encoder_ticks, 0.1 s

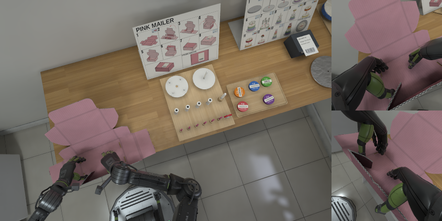R joints 35 31 -49 112 41 -78 37, 429 -63 28, -20 12 -97, 90 41 -14, 96, tips 16 -9 123, 21 106 124, 4 109 125, -12 107 122, -28 104 102. L joints 40 33 -55 112 32 -75 66, 470 57 46, -8 -31 -95, -100 3 7, 63, tips 13 -7 124, 21 -85 126, 4 -85 125, -12 -86 121, -28 -89 109. Torso joints 472. Base. Camera 381 -335 1050, 21 -8 -97, -35 -94 0
2448,2405,1489,3326,2515,1155,2465,96,16,-9,123,21,106,124,4,109,125,-12,107,122,-28,104,102,2502,2418,1426,3324,2409,1193,2796,63,13,-7,124,21,-85,126,4,-85,125,-12,-86,121,-28,-89,109,472,0,0,2048

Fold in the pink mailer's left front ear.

2449,2403,1487,3315,2523,1150,2462,96,15,-8,123,21,106,124,4,106,126,-12,107,122,-28,105,102,2511,2389,1413,3320,2419,1155,2815,74,15,2,123,21,-86,126,4,-86,125,-12,-87,121,-28,-89,109,471,0,0,2048
